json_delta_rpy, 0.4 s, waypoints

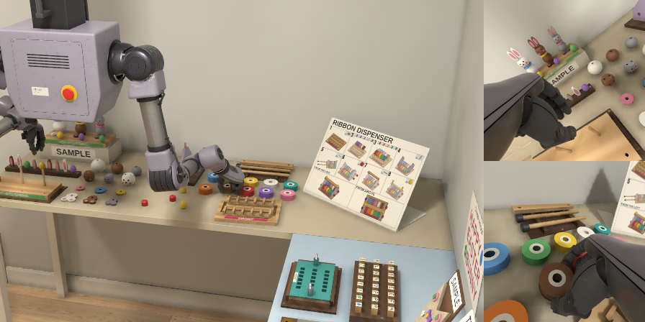R 452 -373 822, 27 23 -94, 60 -80 -2, 30, tips 12 16 124, 23 77 125, 5 44 71, -11 40 63, -27 38 57. L 312 324 975, 0 0 -100, -100 0 0, 20, tips 15 -30 125, 22 -65 126, 5 -64 125, -11 -40 67, -27 -37 59. Base. Camera -1583 -865 1849, 90 19 -40, 21 -98 0

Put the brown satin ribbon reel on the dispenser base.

{"right": {"position": {"x": -11.1, "y": -24.8, "z": 27.6}, "rotation": {"roll": -10.0, "pitch": 5.7, "yaw": 7.1}, "grip": 0.15, "thumb": {"thumb_x": 7.0, "thumb_y": 35.0, "thumb_z": -9.0}, "index": {"index_x": -3.0, "index_y": -34.0, "index_z": -11.0}, "middle": {"middle_x": 0.0, "middle_y": 0.0, "middle_z": -4.1}, "ring": {"ring_x": 0.0, "ring_y": 0.0, "ring_z": -4.1}, "little": {"little_x": 0.0, "little_y": 0.0, "little_z": -2.0}}, "left": {"position": {"x": 0.0, "y": -0.3, "z": 0.0}, "thumb": {"thumb_x": 0.1, "thumb_y": 0.1, "thumb_z": 0.0}, "index": {"index_x": 0.0, "index_y": 0.5, "index_z": 0.2}, "middle": {"middle_x": 0.0, "middle_y": 0.5, "middle_z": 0.2}, "ring": {"ring_x": 0.0, "ring_y": -0.7, "ring_z": -0.5}, "little": {"little_x": 0.3, "little_y": -0.1, "little_z": -0.1}}, "base": {"forward": -0.1, "left": -0.1, "turn_left": 0.0}}
